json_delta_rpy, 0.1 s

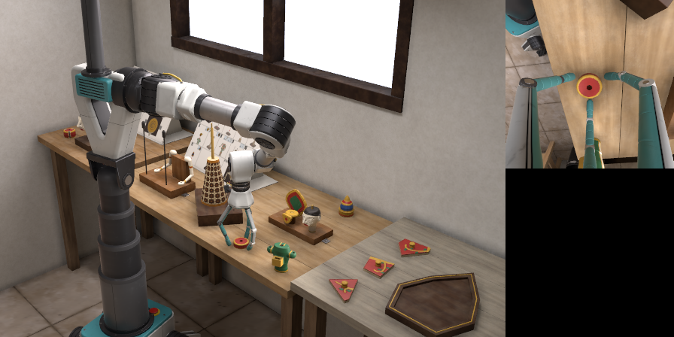R 198 -376 13, 0 0 -100, 63 -78 0, 67, tips 0 -40 199, 35 20 200, -35 20 199. Base. Camera -1298 -1364 1104, 77 48 -42, 53 -85 0

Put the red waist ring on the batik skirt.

{"arm": {"grip": 0.33, "thumb": {"thumb_x": 0.0, "thumb_y": 1.2, "thumb_z": 0.0}, "index": {"index_x": -0.7, "index_y": -1.1, "index_z": 0.0}, "middle": {"middle_x": 1.0, "middle_y": -1.0, "middle_z": 0.0}}}
